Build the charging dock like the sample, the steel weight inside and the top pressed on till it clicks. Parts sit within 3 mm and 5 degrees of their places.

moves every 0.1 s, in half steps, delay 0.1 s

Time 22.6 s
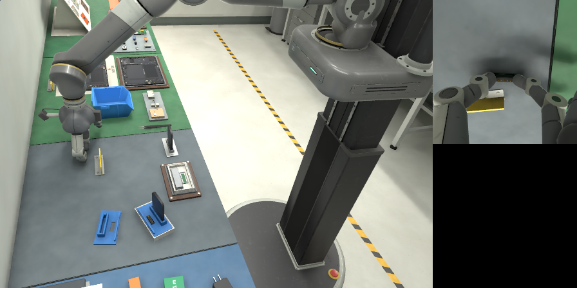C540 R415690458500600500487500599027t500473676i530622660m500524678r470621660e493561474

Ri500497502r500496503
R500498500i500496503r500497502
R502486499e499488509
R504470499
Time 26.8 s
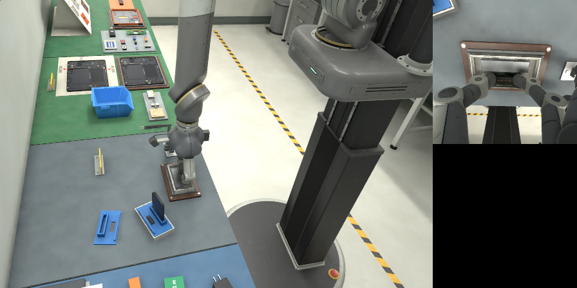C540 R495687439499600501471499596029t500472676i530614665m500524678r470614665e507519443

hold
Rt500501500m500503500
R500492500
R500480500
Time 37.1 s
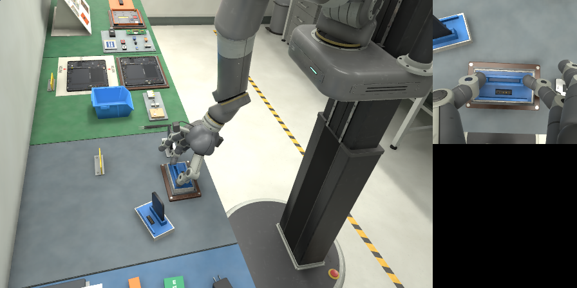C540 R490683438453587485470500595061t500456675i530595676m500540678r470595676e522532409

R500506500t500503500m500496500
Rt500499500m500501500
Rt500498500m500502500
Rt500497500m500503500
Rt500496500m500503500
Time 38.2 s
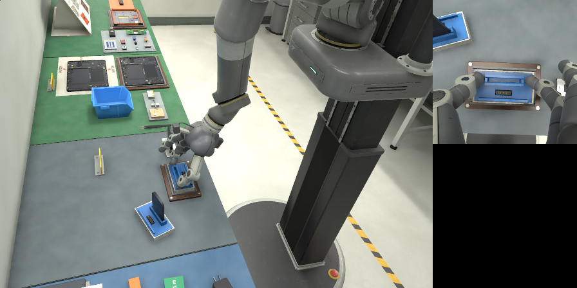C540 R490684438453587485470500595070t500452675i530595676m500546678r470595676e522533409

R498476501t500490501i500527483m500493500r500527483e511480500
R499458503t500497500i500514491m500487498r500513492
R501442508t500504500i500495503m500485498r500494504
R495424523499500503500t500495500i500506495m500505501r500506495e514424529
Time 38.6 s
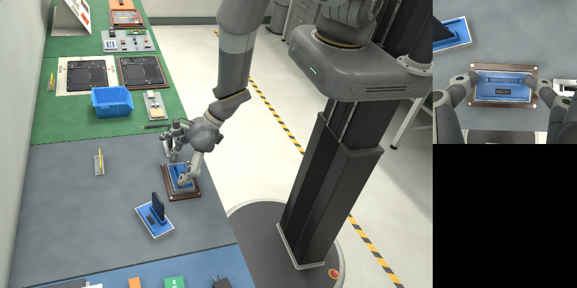C540 R490679438453587485470500595073t500443676i530618662m500540677r470619662e523528410

R490412544499500504500t500503500e512420545
R485420567498500507500t500504499e495432559
R482438587496500508500t500500499m500502500e475458568
R478468601496500508500t500502500i500498501m500493499r500498501e450494575
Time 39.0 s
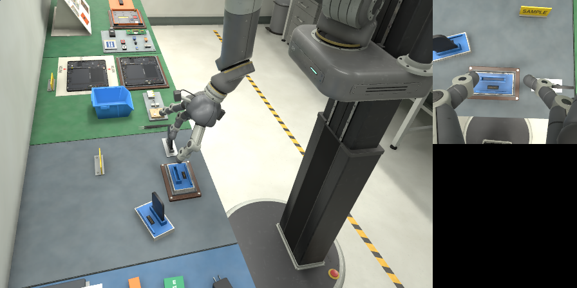C540 R488661447450585485470500595075t500445676i530623658m500543678r470624658e525512419

R478496605497500510500t500504500i500501499m500501500r500500499e432528577
R480530598497500510500r500501499e422564572
R482554583496500508500t500505500e422586568
R490566555498500505500t500501500m500501500e437586550
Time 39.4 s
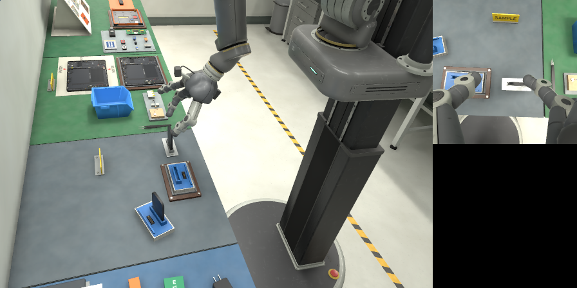C540 R484660469445582483470500595071t500449676i530624657m500543678r470624657e512516435

R495564529t500503500i500497502m500493499r500497502e458576532
R498548511t500503500i500500501m500501500r500500501e476554517
R499528503t500504500i500499501m500496500r500499501e489534506
R501512502t500502500i500502499m500504500r500502499
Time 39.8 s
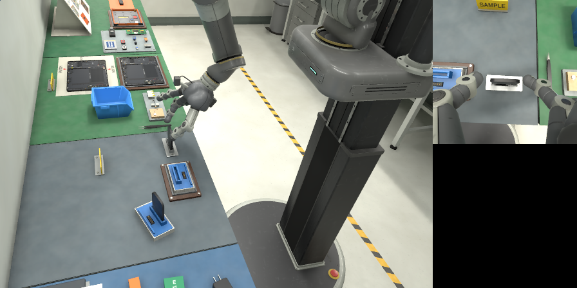C540 R482673477443580481470501595066t500451676i530623658m500541678r470623658e502532443

R502504499
hold
hold
R498506501501500502500
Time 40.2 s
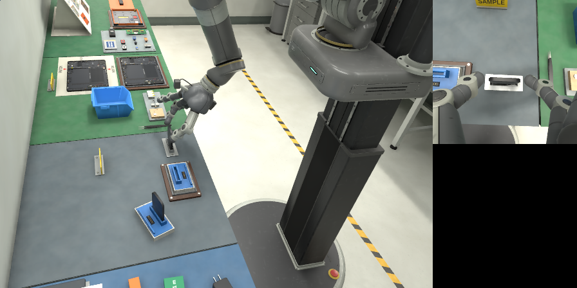C540 R482674477443580482470500595068t500453676i530625657m500544678r470625657e501534443

R498512501
R500518500
R500522500t500504500m500496500
R500518500i500499501m500494500r500499501
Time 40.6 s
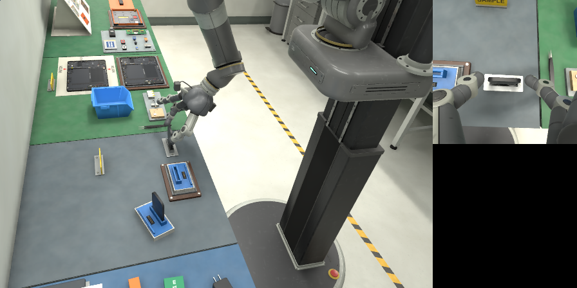C540 R482677477442580482470500595068t500453676i530625657m500545678r470625657e500537444

R500512500t500503500i500499500m500497500r500499500
Rt500505499i500499501m500493499r500499501
Rt500501500i500501499m500501500r500501499
Rt500504500m500497500
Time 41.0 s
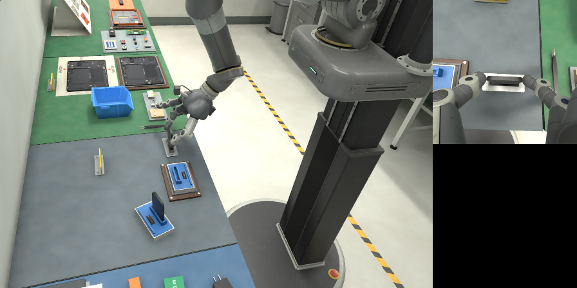C540 R482680477442580482470500595060t500457676i530622660m500540678r470622660e499540445

Rt500504500m500496500
Rt500505500i500502498
Rt500505500m500496500
Rt500505499i500501499m500493499r500501499
Rt500510498i500498502m500483496r500497502
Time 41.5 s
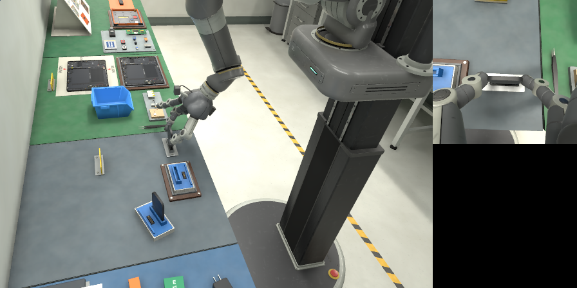C540 R482680477442580482470500595053t500461676i530622659m500537678r470623659e499540445

Rt500515496i500494505m500475493r500493506
Ri500491507m500476493r500492507
Rt500516496i500491507m500476493r500494505
Ri500494504r500494504
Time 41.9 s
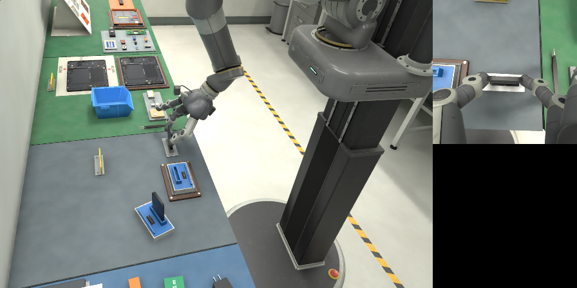C540 R482680477442580482470500595050t500462675i530613667m500535678r470614666e499540445

Ri500497502
hold
R500490500i500496502r500501499
R500476500e507478491
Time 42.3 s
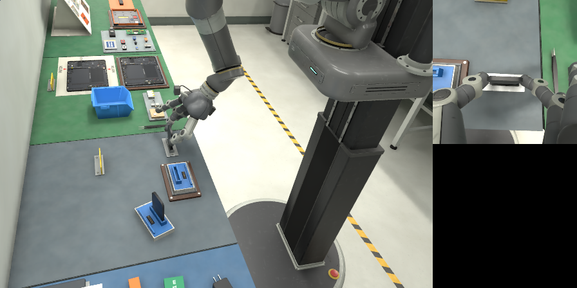C540 R482680477442580482470500595050t500462675i530609670m500535678r470605672e499540445

R501458496e516460484
R503444484i500495503e524442483
R511436458i500494503e539428465
R516436431e553422447
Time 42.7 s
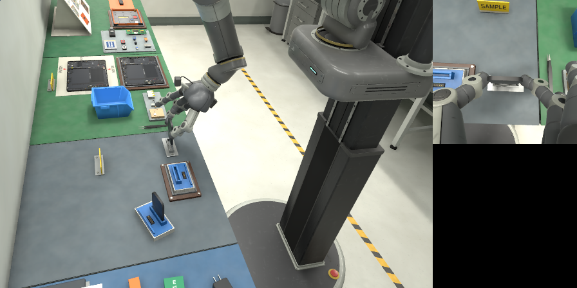C540 R482670475442580482470500595050t500462675i530603673m500535678r470603674e503531442

R521452408e561434432
R523472397i500497501e563452427
R524494394i500496501e561474426
R524512400e551496429
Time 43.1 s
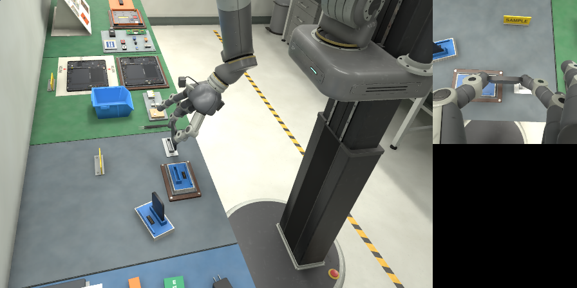C540 R487661454442580482470500595050t500462675i530598675m500535678r470603674e515517428

R519528421e531520443
R512540445e513536457
R505538473e501538472
R502526489
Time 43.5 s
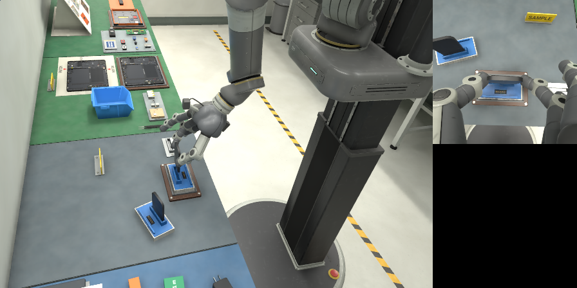C540 R491667439442580482470500595050t500462675i530595676m500535678r470603674e523520415

R501512497
hold
hold
R500500500
R500502500
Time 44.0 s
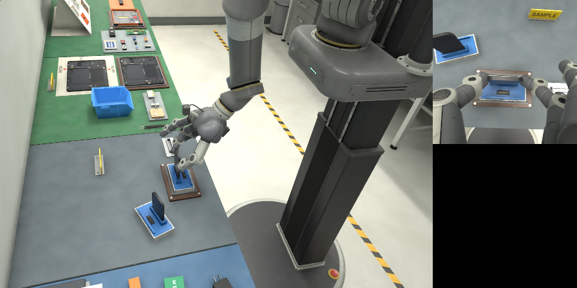C540 R491670438442580482470500595050t500462675i530595676m500535678r470603674e523524413

R498506501
R498508501
R500512500
R502514499502502499500
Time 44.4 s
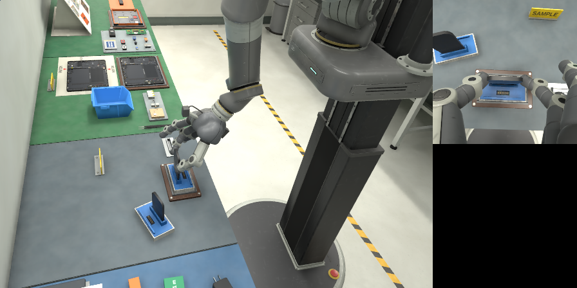C540 R491671438442580482470500595050t500462675i530595676m500535678r470603674e522525413

R500514500
R500514500500500500500
R500510500
R500506500
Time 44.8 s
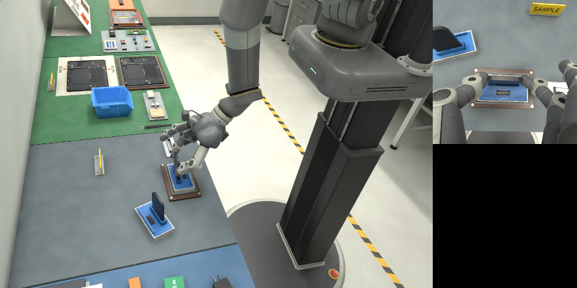C540 R491675438442580483471499596050t500462675i530595676m500535678r470603674e521528412

hold
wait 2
Rt500508498m500487497r500503498
Rt500499500m500499500r500501500
Rt500498500m500501500
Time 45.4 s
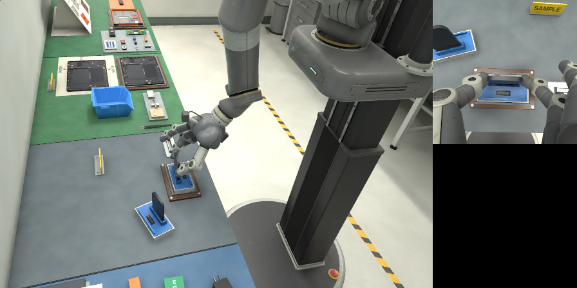C540 R491675438442580483471499596050t500462675i530595676m500535678r470603674e521529412

Rt500497500m500503500
Rt500497500m500503500
Rt500496500i500508496m500505500r500506496
Ri500516492r500514491
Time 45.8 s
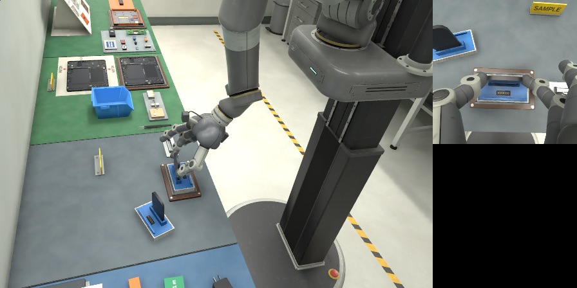C540 R491675438442580483471499596056t500459675i530595676m500538678r470603673e521529412

Ri500522487r500516488
Ri500519488r500512491
Ri500513490r500509492
R500492500i500508494r500506495
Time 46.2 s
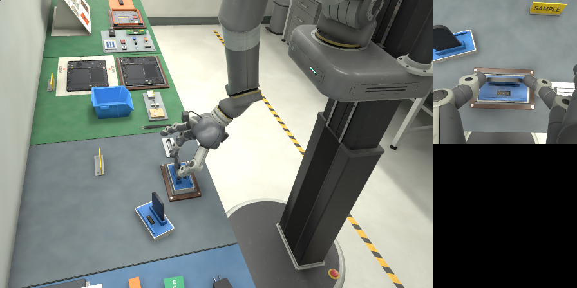C540 R491675438442580483471499596063t500456675i530616664m500542678r470618663e521529412

R500480500i500503497e509478501
R500460500i500505496r500503498e518456504
R497440499e527432512
R483426495t500491500m500509500e535414522
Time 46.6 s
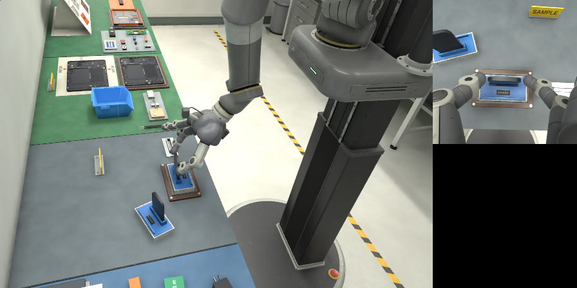C540 R491670438442580483471499596063t500456675i530621660m500542678r470624657e523524413

R461422486t500483500m500517500e542406530
R445428481t500483500m500517500e542414534
R440440479t500488500e535432532
R452454485e526452525
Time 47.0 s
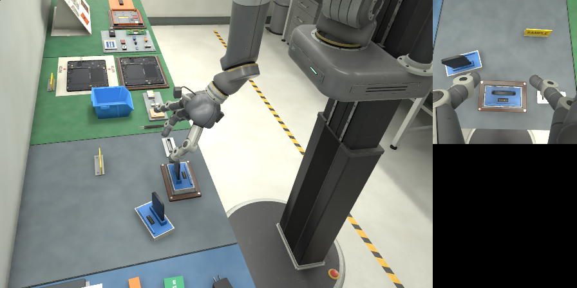C540 R484654436442580483471500596089t500443676i530625657m500556678r470624658e531505419

R474468492
R490480497
R497490499
hold
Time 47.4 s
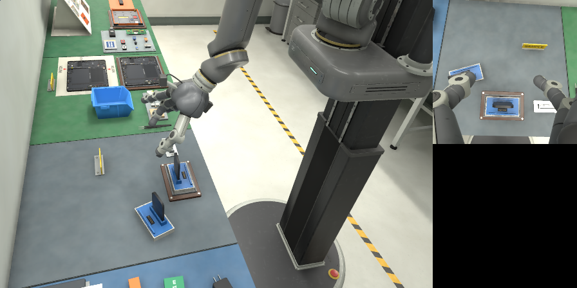C540 R477647433442580483471499596099t500438676i530625657m500560678r470624658e535497423

hold
hold
hold
hold
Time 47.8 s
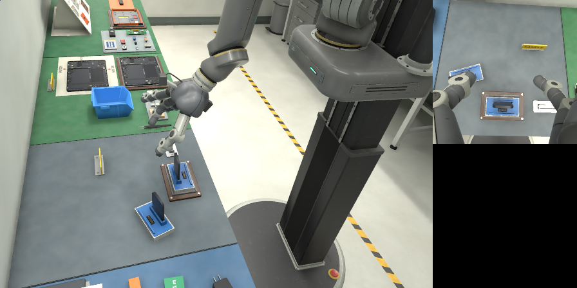C540 R477646433442580483471499596099t500438676i530625657m500560678r470624658e536497423

hold
hold
hold
hold
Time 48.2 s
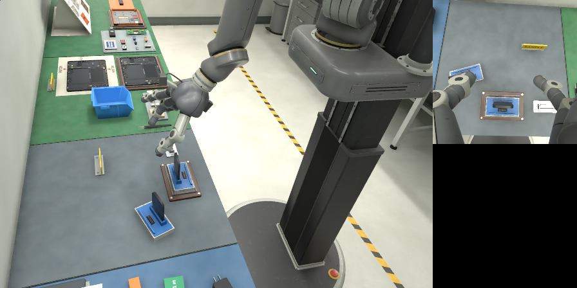C540 R477646433442580483471499596099t500438676i530625657m500560678r470624658e536497423

done
